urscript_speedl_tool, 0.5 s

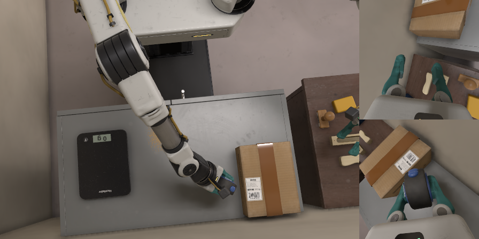R 129 984 -25, 62 71 -33, -47 0 -88, 31. L 464 917 94, -36 67 -65, -7 67 74, 55. Camera 1129, 0 99 17, 100 0 0

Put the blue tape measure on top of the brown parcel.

speedl(in_tool([0.069, -0.075, 0.063, 0.00, 0.00, 0.00]), a=5) # right
rq_move(173) # right
speedl(in_tool([0.000, 0.000, 0.000, 0.00, 0.00, 0.00]), a=5) # left
rq_move(60) # left
